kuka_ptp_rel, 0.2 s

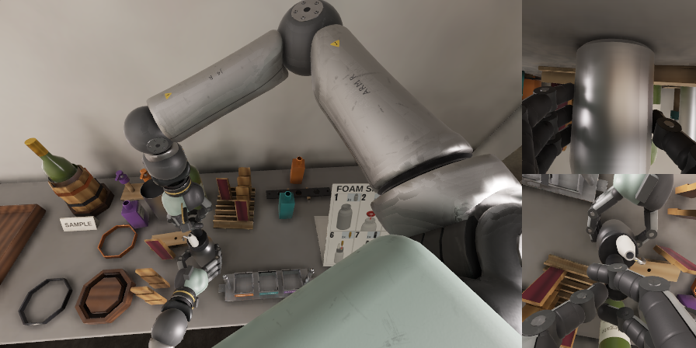R joints 105 14 -112 106 -69 9 99, 464 -32 245, 0 -1 -100, 15 99 -1, 19, tips 0 -10 142, 23 -10 141, 0 27 147, -23 -5 141. L joints 0 31 -61 104 19 -16 -70, 447 -18 67, 73 -56 -40, 61 79 0, 67, tips 0 45 145, 23 -39 146, 0 -39 146, -23 -37 146. Torso joints 843. Base. Head -30 50. Camera 120 -38 786, 56 -32 -77, -50 -87 0

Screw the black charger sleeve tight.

R: PTP_REL {A1 -1.13, A2 0.48, A3 1.43, A4 -0.10, A5 -1.30, A6 -0.72, A7 9.55}
R: GRIP(4.5)
R: SET_index({index_x 0.0, index_y -1.0, index_z 0.1})
L: GRIP(51.9)
